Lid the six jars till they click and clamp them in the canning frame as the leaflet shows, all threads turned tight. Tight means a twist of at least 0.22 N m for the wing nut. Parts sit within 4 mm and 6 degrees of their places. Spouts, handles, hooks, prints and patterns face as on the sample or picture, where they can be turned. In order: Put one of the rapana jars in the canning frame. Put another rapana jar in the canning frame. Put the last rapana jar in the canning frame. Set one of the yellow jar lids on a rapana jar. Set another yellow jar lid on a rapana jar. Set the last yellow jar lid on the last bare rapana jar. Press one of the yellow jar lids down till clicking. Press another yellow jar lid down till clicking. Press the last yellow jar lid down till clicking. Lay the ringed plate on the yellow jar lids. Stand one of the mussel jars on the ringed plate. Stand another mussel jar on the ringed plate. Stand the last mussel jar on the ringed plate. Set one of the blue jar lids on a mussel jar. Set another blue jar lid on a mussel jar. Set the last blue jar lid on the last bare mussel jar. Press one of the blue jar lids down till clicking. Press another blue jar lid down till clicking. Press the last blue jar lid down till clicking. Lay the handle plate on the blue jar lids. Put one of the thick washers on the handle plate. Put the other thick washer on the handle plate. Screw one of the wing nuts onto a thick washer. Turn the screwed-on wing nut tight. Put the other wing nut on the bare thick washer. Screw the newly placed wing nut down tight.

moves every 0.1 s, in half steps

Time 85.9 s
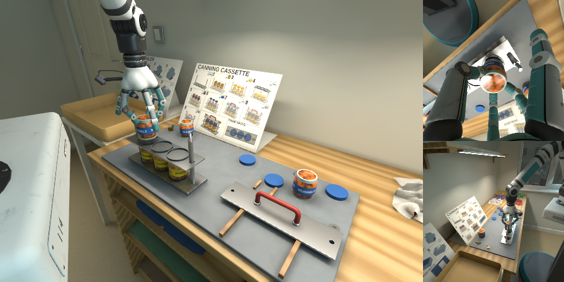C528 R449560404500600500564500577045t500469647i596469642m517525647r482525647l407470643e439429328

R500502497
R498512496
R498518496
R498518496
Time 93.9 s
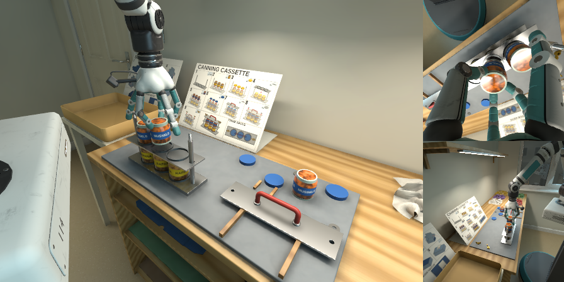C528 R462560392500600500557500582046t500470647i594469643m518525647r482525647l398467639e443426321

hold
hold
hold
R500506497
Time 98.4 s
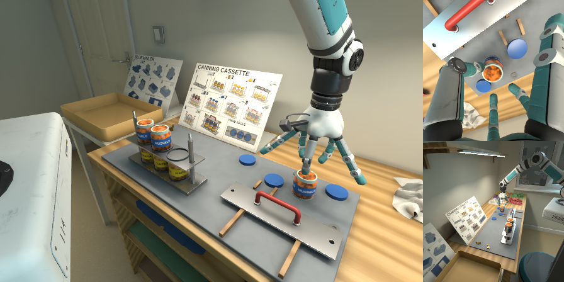C528 R563577364500600500556500583064t500460647i612464630m523532646r477533647l389464631e493452321

hold
Ri501500499
hold
R500502500
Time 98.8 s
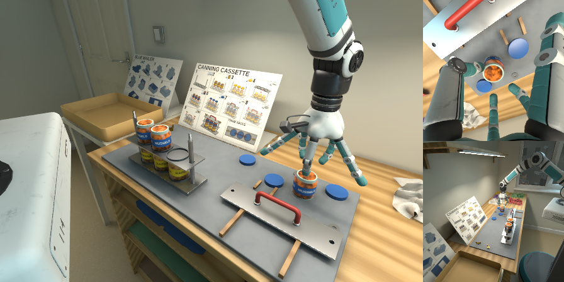C528 R563577364500600500556500583064t500460647i612464630m523532646r477533647l389464631e493452321

R501518498
R501536496
R501542496
R500534497i502499498
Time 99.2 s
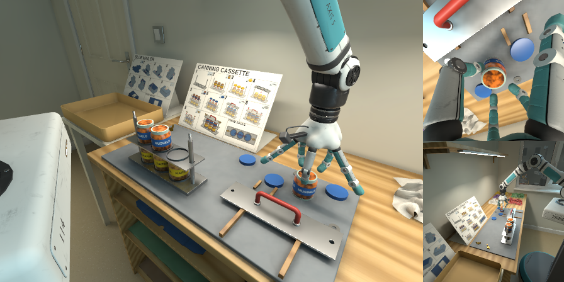C528 R563584364500600500556500583064t500460647i611464631m523532646r477533647l388464631e496456323

R497520497
hold
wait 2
Rt500502500m499499500r501498500l499499499
Rt500505500m497496500r503496500
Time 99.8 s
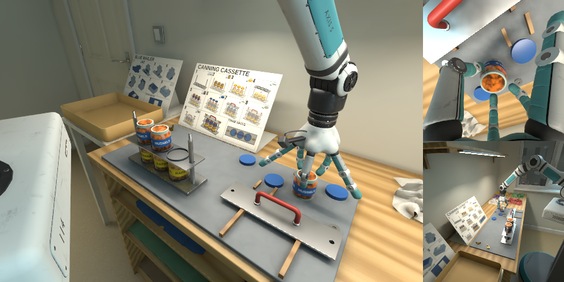C528 R563586364500600500556500583064t500460647i613463629m523532646r477532647l389464631e496457323

Rt500508500m495493500r505493500
Rt500510500m494491500r506491500l499500499
Rt500511500m493491500r507490500
Rt500501499m500500499r500499499
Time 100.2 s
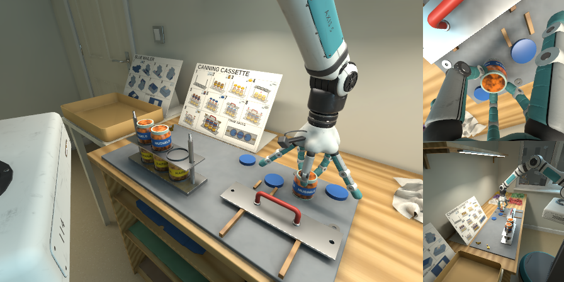C528 R563586364500600500556500583046t500469647i613463629m518525647r482525647l388464630e496457323

Rt500503497i498501502m499498498r501499498l501500501
Rt500504497i494502505r501498497l504501503
R498494499t500507498i493502506m497495498r503496498l506502505
R494476498i494502505l506502505
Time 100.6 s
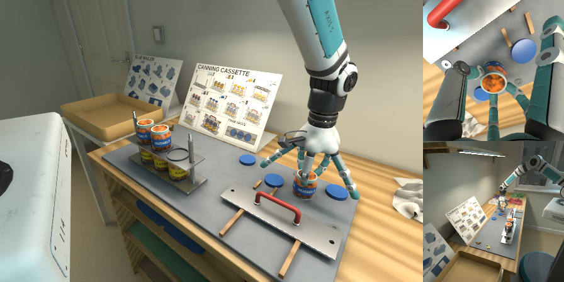C528 R563586364500600500556500583047t500469646i608465633m519526646r482525646l393465634e496457323

R484456500i494502505l506502505
R461436506t500505498i494502505r503496499l506502505
R433424511i494502504l504501503
R412422517i497501502l501500500
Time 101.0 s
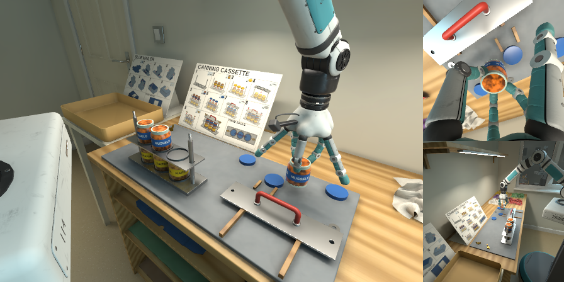C528 R555574366501600500556500583046t500469647i602467639m519526646r482525646l399467639e488447321

R404428518
R399434519i497501502
R398436518
R398436518
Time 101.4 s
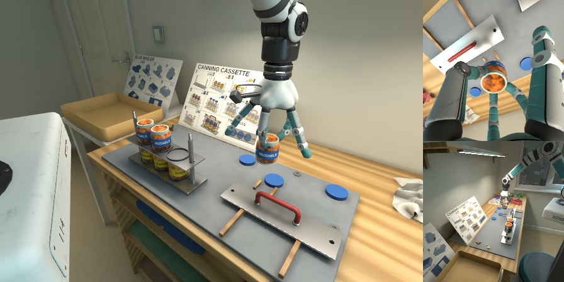C528 R533560370501600500556499583046t500469647i598468641m519526646r482525647l403468641e472433318

R398434518
R398434518
R398436518
R398436518500498503500
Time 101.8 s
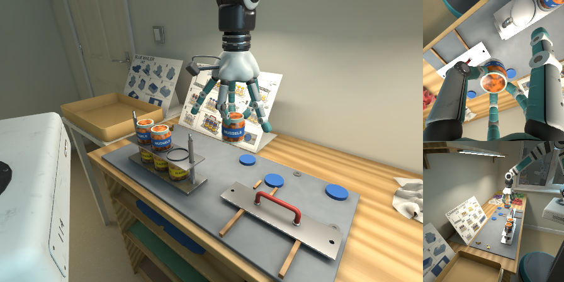C528 R511546375501600500556499583046t500469647i597468641m519526646r482525647l403468642e456424311

R398438518
R394452520
R391474520
R401516518
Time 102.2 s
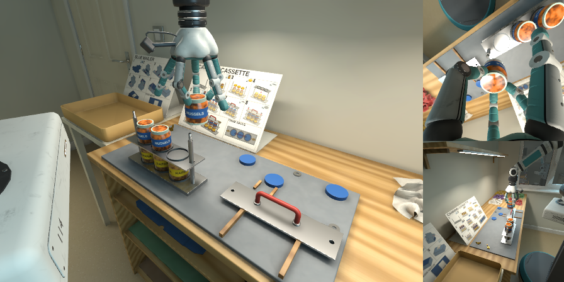C528 R487537379501600500555500583046t500469647i597468641m519525646r482525647l403468642e444420304

R420556513
R454586508
R482596503
R496578499
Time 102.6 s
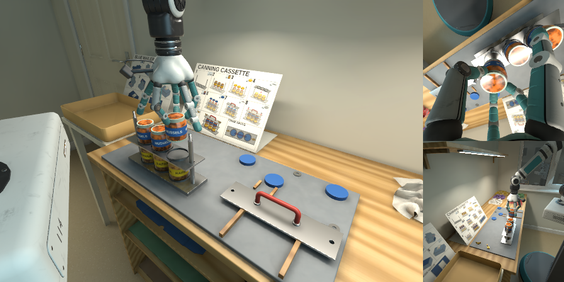C528 R476553381500600500555500583046t500469647i597468641m519525646r482525647l403468642e445422312

R498550499
R500522497
hold
hold
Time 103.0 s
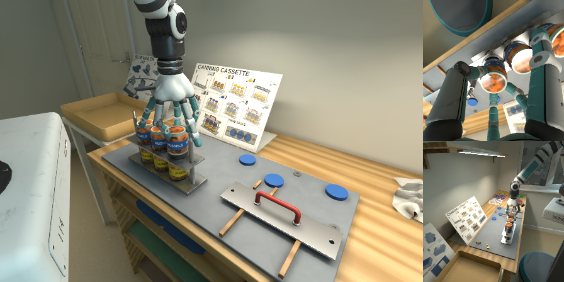C528 R476561381500600500555500583046t500469647i597468641m519525646r482525647l403468642e447424317

R498506496
R498516493
R500518494
R500514497
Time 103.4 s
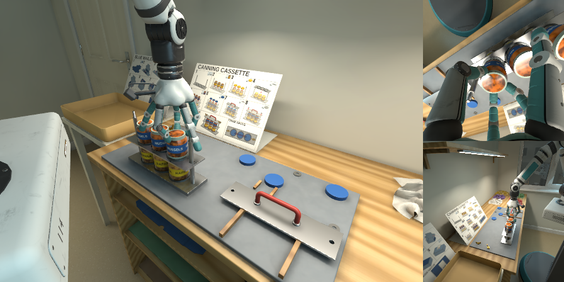C528 R476564381500600500555500583046t500469647i597468641m519525646r482525647l403468642e448425318

hold
hold
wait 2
R500500497t500504499m498497499r502497499l496499497
Rt500501500m499499500r501499500l499500499
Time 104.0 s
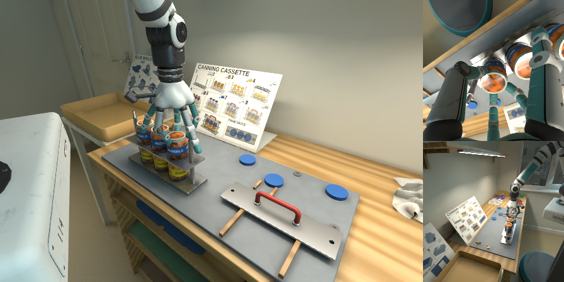C528 R476565381500600500555500583046t500469647i597468641m519526646r482525647l403468642e449426319

R500498497t500499500m500501500r500501500l499500500
Rr499501500
Rt500499500m501501500
Rt500499500r499501500
Rt500496500i501500499m502503500r498503500
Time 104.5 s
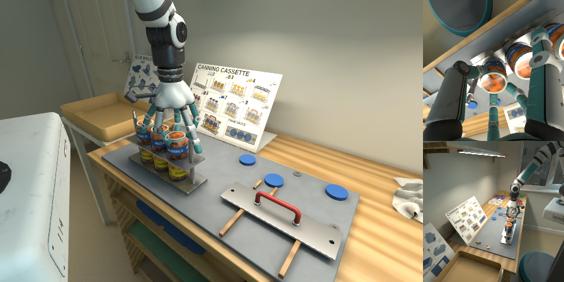C528 R476565381500600500555500583050t500467647i597468641m520527647r481526647l402468641e449426319

Rt500493500i506498496m504505500r496506500l494498496
Rt500492500i511497492m505506500r495507500l490497493
Ri511496492r496505500l489496491
Ri509497493m502503500l491497493
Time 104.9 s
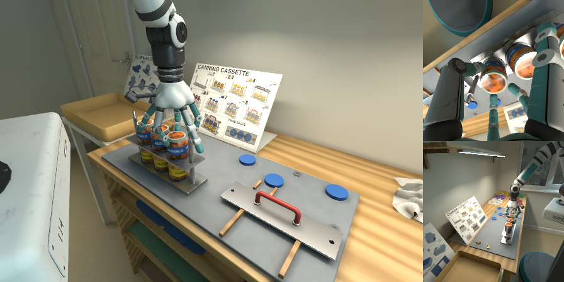C528 R476565381500600500555500583065t500459647i606466635m524532647r477533647l395466636e449426319

Ri506498494l493498494
R500494497l494498495
R506478500500498500500i503499497
R517460504i502499498
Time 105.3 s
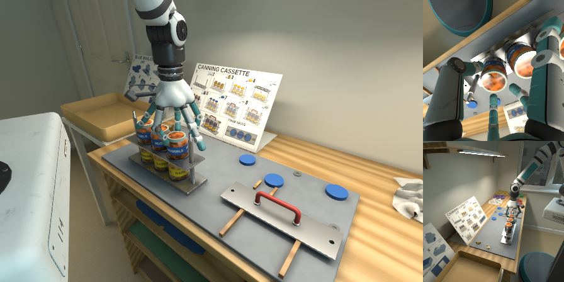C528 R476563381500600500555500584067t500459647i609465633m525534647r476534647l389464631e448425318

R550452519501494498500l498500498
R582458533501490498500i504499496
R598494539500490500500
R603534540500490500500l497499497
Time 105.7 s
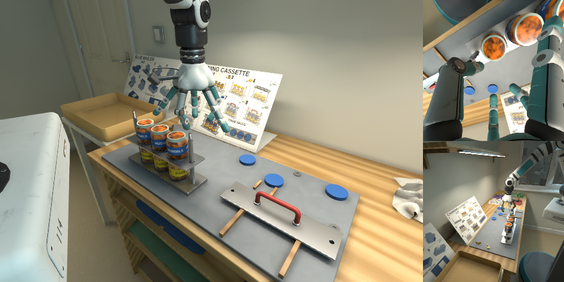C528 R492556388500600500550500587067t500459647i609464632m525534647r476534647l389464631e454427320

R597564538500488500500i503499498
R591578535500490500500
R586582534501490498500i503499497
R585582533503490497500l498499498
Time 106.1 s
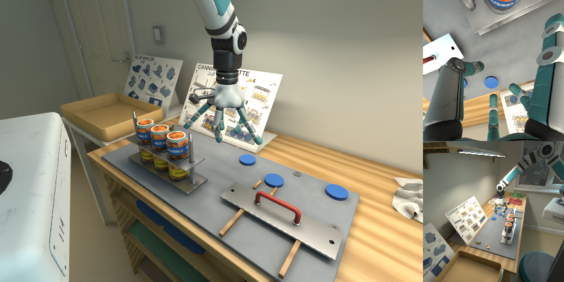C528 R512572396499600500543501590067t500459647i612464630m525534647r476534647l388464630e469442334

R582580530501490498500
R576574528501492498500
R557556522501494498500l500500499
R535536514503496497500
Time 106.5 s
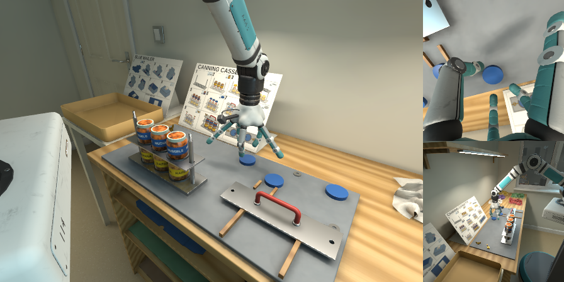C528 R528588403499600500537501593067t500459647i613463629m525534647r476534647l387463629e480458343

R516516506
Rl497499497
Rl496499496
R498498499500500500500l496499496
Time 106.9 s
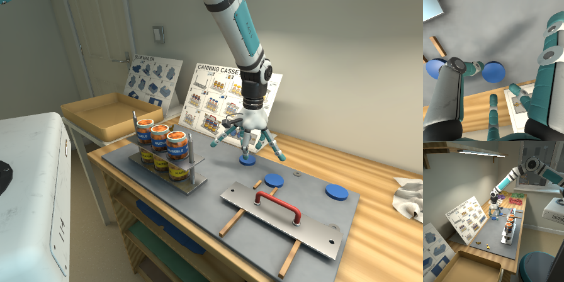C528 R531590404500600501536499593067t500459647i613463629m525534647r476534647l390464632e482461343

Rl496499496
hold
R500500497
R500516497
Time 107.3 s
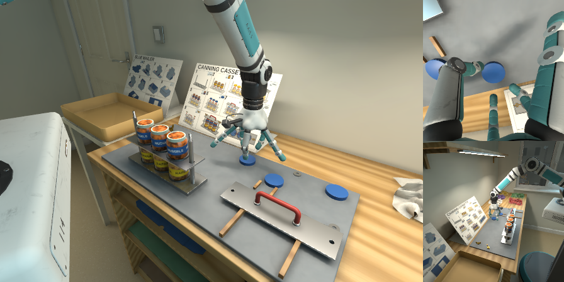C528 R531591404500600500536500593067t500459647i613463629m525534647r476534647l389464631e482461344

R500532497
R498538499l497499497
R497534497
R498518496
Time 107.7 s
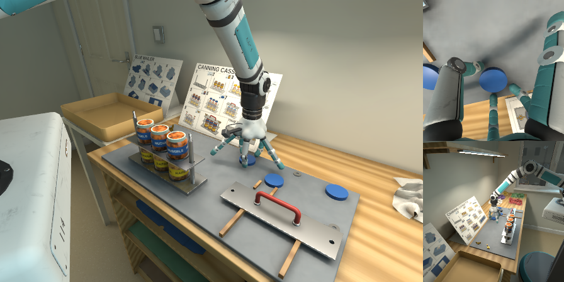C528 R531599404500600500536500593067t500459647i613463629m525534647r476534647l388464630e483466346

Rl498499498
hold
hold
Rt500504500m498497500r502497500
Rt500507500m496494500r504494500
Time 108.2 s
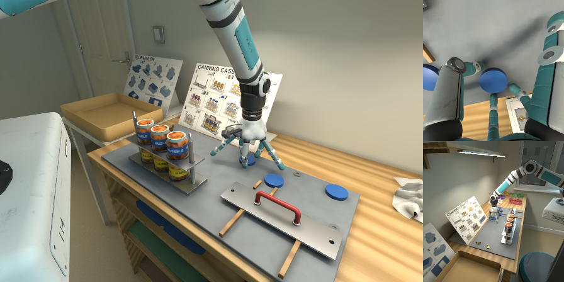C528 R531599404500600500536500593066t500459647i613463629m524533647r476534647l387463629e483466346

Rt500510500m494492500r506491500l501500500
Rt500511500m493491500r507490500
Rt500512500m493491500r507490500
R498500499t500503499m499498499r501499499
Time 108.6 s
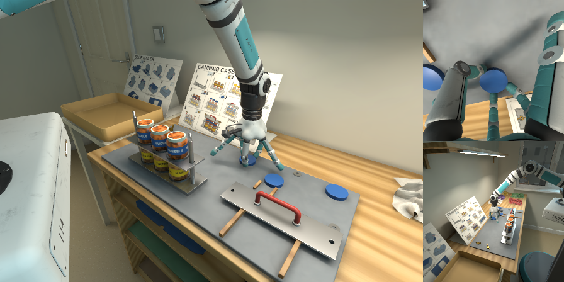C528 R531599404500600500536500593052t500466648i613463629m520527648r480527648l391464632e483466346

R498502499500498500500t500506496i496501504m498497497r502497497l499500499
Ri494502505l501501501
R496492499i494502505l502501502
R486472498500502500500t500505498i495502505l502501502
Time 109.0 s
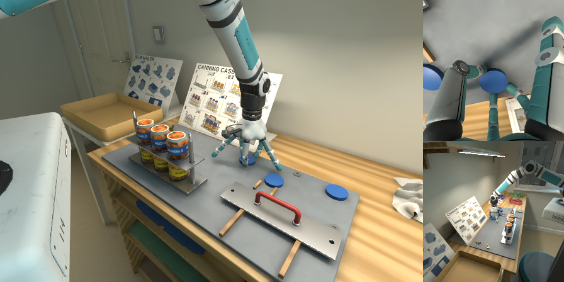C528 R530599404500600500535500594052t500467647i607465634m520528647r480528647l394466635e483466346

R467452498500506500500i494502505
R442436498500508500500
R420430498500512500500
R408428497500514500500
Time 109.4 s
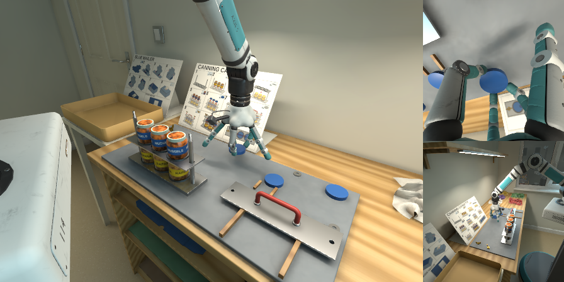C528 R519586404500600500541500591052t500467647i602467638m520528646r480528647l394466636e475454343

R402432498500514500500
R400432497500512500500l501500501
R400432497499512502500
R402432498499514502500
